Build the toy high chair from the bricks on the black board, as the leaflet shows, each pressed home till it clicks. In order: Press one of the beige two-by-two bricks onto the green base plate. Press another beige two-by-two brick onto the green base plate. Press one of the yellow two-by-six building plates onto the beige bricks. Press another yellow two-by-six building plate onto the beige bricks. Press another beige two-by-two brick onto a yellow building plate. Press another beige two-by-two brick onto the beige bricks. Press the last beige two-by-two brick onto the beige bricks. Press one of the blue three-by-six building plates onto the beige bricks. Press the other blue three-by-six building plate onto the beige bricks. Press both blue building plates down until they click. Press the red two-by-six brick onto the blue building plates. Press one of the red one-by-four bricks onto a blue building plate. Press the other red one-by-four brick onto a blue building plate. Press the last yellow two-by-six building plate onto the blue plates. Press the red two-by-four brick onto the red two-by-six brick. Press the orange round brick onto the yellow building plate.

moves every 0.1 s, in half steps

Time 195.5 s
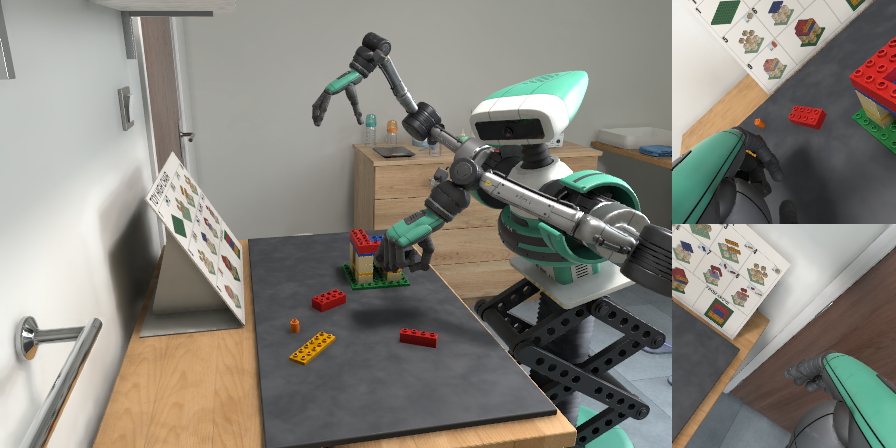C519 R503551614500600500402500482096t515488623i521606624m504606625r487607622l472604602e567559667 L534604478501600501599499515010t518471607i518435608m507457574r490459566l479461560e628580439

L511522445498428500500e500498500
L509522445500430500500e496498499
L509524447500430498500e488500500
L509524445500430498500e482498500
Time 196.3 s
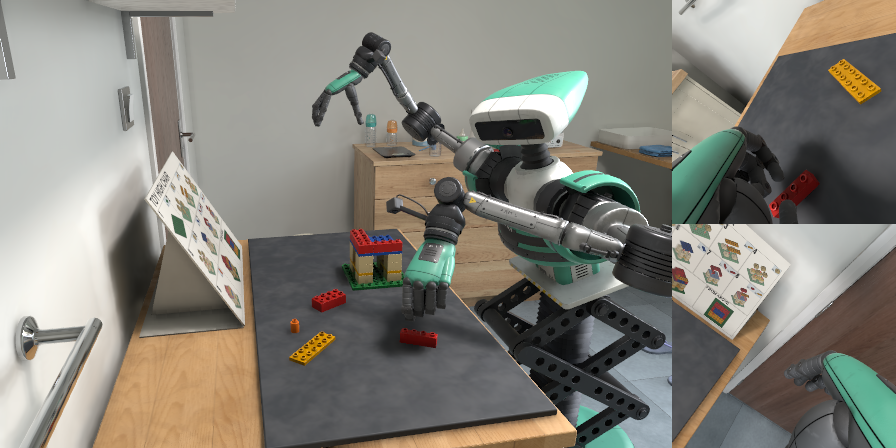C519 R503551614500600500402500482096t515488623i521606624m504606625r487607622l472604602e567559667 L538614457499600500546500589010t518471607i518435608m507457574r490459566l479461560e624580440

L504518479500472498500
hold
hold
L500500500500500500500
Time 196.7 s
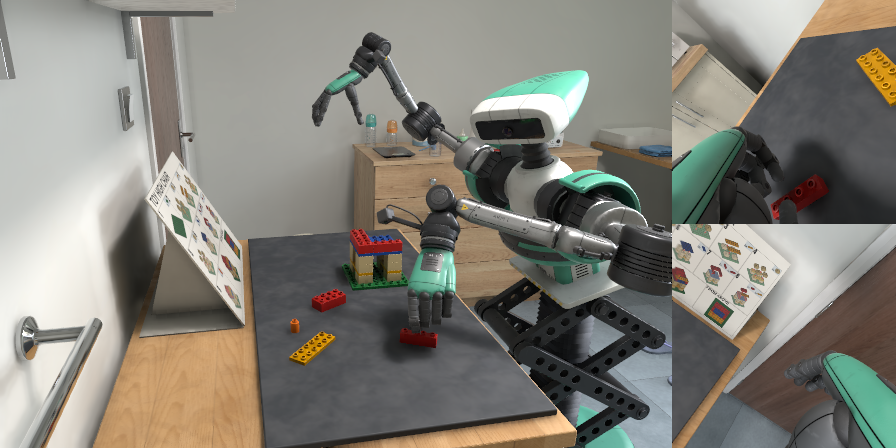C519 R503551614500600500402500482096t515488623i521606624m504606625r487607622l472604602e567559667 L538617453500600500530500595010t518471607i518435608m507457574r490459566l479461560e622580440

hold
L502506502
L503514504500498500500
L503522504
L500526502
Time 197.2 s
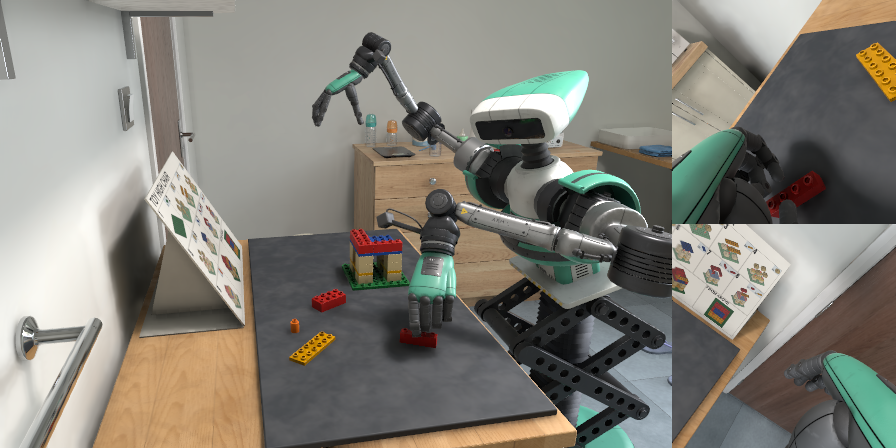C519 R503551614500600500402500482096t515488623i521606624m504606625r487607622l472604602e567559667 L539619453500600500529500596010t518471607i518435608m507457574r490459566l479461560e622581440

L500520500
L502512500
L502504500
hold
